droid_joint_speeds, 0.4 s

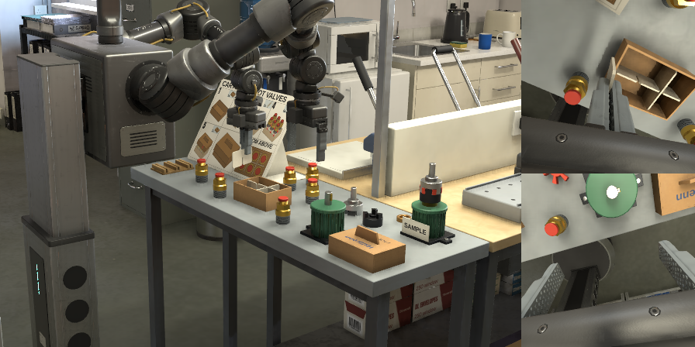R joints -39 140 38 129 -56 20 168, 420 -320 231, 0 0 -100, 0 -100 0, 110. L joints 107 7 -112 102 -68 13 23, 486 58 138, -1 1 -100, 32 -95 -1, 2. Torso joints 777. Base. Camera -751 -1868 754, 53 80 -29, 83 -55 1

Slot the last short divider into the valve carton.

[0.00, 0.01, 0.01, 0.00, 0.00, 0.00, 0.02, 0.00, -0.12, -0.35, -0.11, -0.45, 0.10, 0.04, -0.52, 1.00, 0.000, 0.000, 0.000, 0.000]
